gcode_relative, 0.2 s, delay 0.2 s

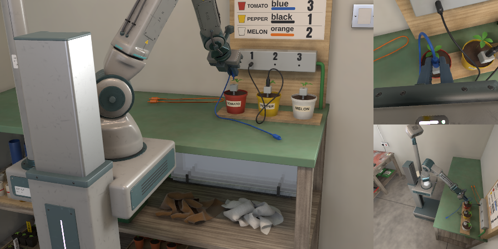R 618 -177 173, 73 -10 -67, -15 -99 -1, 13. Base. Camera -915 -595 540, 88 35 -33, 36 -93 -4

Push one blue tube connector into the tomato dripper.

G91 G1 X0.4 Y-0.2 Z-5.3 A0.0 B0.0 C0.0 S0.0
